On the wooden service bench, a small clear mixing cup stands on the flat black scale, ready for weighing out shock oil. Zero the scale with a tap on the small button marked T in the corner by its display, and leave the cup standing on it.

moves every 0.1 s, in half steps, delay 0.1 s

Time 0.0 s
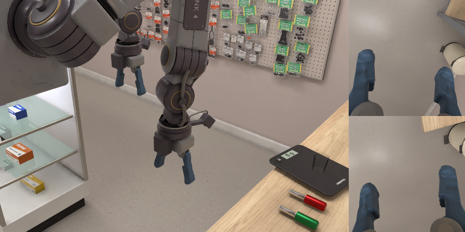C527 R503609400500600500575500434072e512494406 L473587462500600500575500434072e430502487

hold
B501500505
B503500517
B505499534
B508499550
B510499562
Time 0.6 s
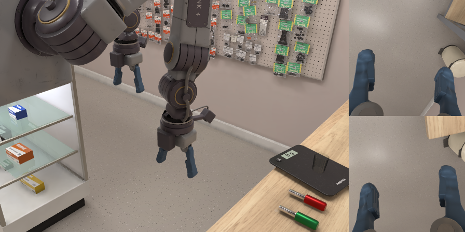C527 R505609407500600500579500439072e513494411 L471587467500600500579500439072e427502488

B511499569
B511499571
B511499568
B510499561
B507499549
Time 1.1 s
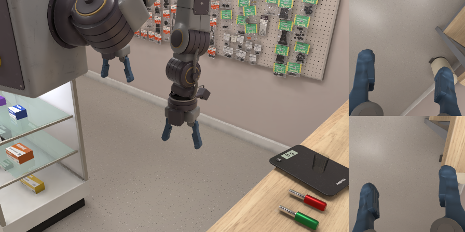C527 R508609434500600500591500460072e514494439 L460587484500600500592500460072e413502494

B505499533
B502499516
hold
hold
hold
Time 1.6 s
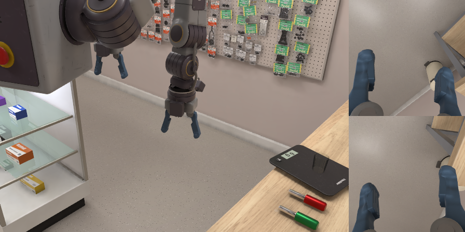C527 R507609443500600500595500467072e513494451 L456587488500600500595500468072e406502495

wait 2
R500502500 L500502500
R500512500e500512500 L500512500e500512500
R500528500e500528500 L500528500e500528500
R500548500e501548502 L500548500e500546500
R500562500e504564505 L500562500e503558501
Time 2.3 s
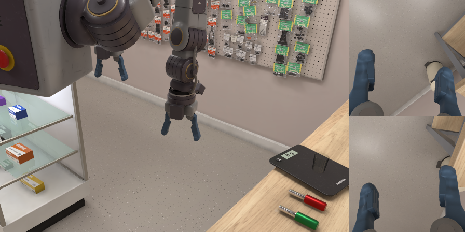C527 R507612443500600500595500467072e513495451 L456589489500600500595500467072e406504495

R500564500e504566505 L500564500e503560501
R500560500e503560503 L500560500e501558502
R500556500e502556499 L500556500e500554500
R500554500e500554500 L500554500e500554500
R500554500e500554500 L500554500e500554500
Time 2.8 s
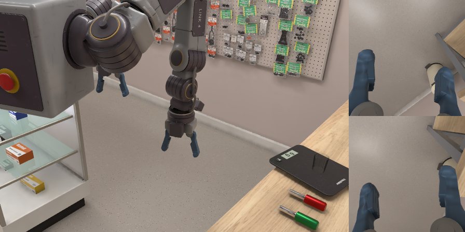C527 R507624443500600500595500467072e514508452 L456602488500600500595500467072e407516495

R500552500e499552498 L500550500e498552501
R500546500e496544495 L500546500e497550499
R500532500e493530492 L500532500e496538499
hold
hold
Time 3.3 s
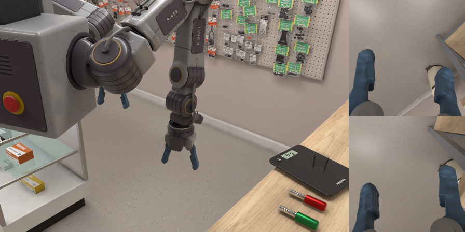C527 R507634443500600500595500467072e514518451 L456611488500600500595500467072e406526495

hold
R500502500
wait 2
R520492508502504499460
R544482517505508496460
R575470529508516493460
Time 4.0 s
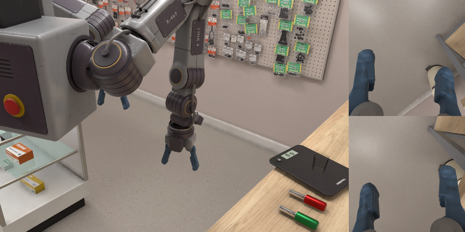C527 R508634443500600500594500467072e513518451 L456612488500600500595500467072e406527495

R599464538510520492460
R614464544512522492460
R621468546512524492460
R623474545513524489460
R623478545513524489464
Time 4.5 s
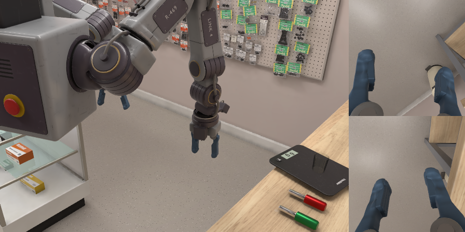C527 R527627450505600507589499455036e514512443 L456612488500600500595500467072e406527495

R625486546513524489500
R627492546513524489500
R625502546513524489500
R625508546513524489500
R624520547513524489500
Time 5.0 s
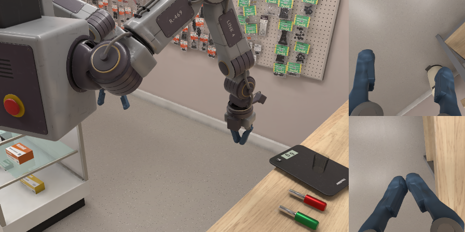C527 R553624460513598514580498440000e520516439 L456612488500600500595500467072e406527495

R621530546513524489500
R610544545513522489500
R596552541514520491500
R575552534512518492500
R555546524508514493500
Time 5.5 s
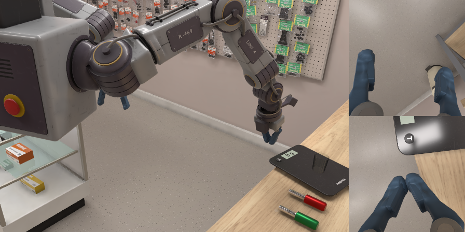C527 R577631470522596519569499428000e529532440 L456612488500600500595500467072e406527495

R532532513506510494500
hold
hold
hold
hold
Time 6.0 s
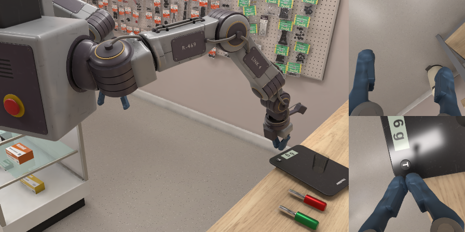C527 R584637472526594522564500423000e531541441 L456612488500600500595500467072e406527495

R503520508
R506538513
R510552516
R511554515
R511548513
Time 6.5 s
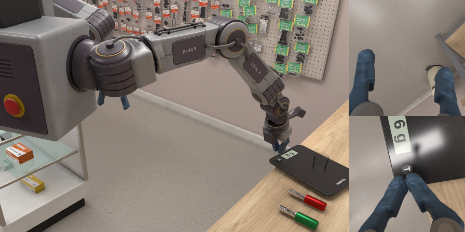C527 R585642474526594522564500423000e531546442 L456612488500600500595500467072e406527495

R510542509
R506532506
R505524503
hold
R502504499
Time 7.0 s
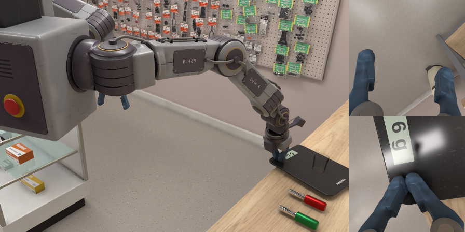C527 R586649476526594522564500423000e531556443 L456612488500600500595500467072e406527495

R497488497
R491466492500500500540
R477434481500500500540
R464408470500500500540
R450394458500500500540
